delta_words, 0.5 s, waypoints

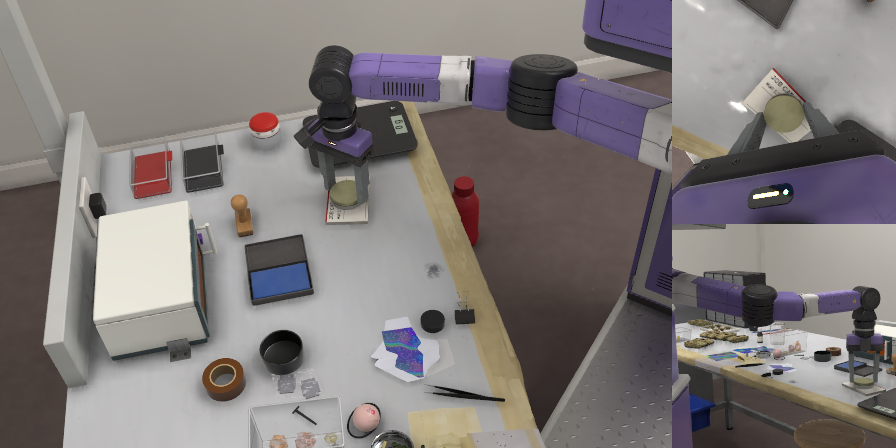R -82 1044 1137, 0 100 0, -82 0 58, 65. Camera 1080, -7 71 71, 100 10 0

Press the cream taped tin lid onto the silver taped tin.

R left 2 up 14 near 3 tipaway 0 close 10
